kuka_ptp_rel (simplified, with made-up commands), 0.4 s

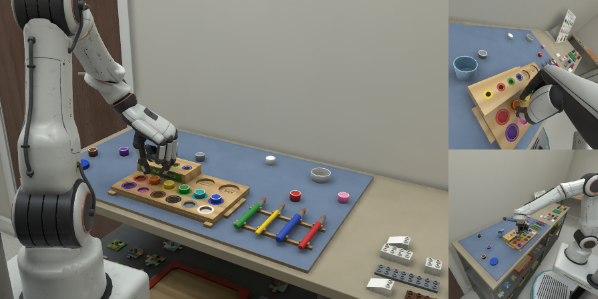R joints -24 12 115 -57 73 95, 538 93 72, -4 8 -100, 33 -94 -9, 9, tips 21 44 177, 22 87 178, 9 62 105, -14 57 94, -30 55 84. Torso joints 493. Base. Camera -509 -579 677, 84 37 -41, 41 -91 1

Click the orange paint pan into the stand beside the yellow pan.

PTP_REL {A1 -0.06, A2 0.18, A3 0.16, A4 0.01, A5 -0.30, A6 0.38}
GRIP(0.0)
SET_thumb({thumb_x 0.5, thumb_y 4.7, thumb_z 0.0})
SET_index({index_x 0.4, index_y -5.8, index_z 0.1})
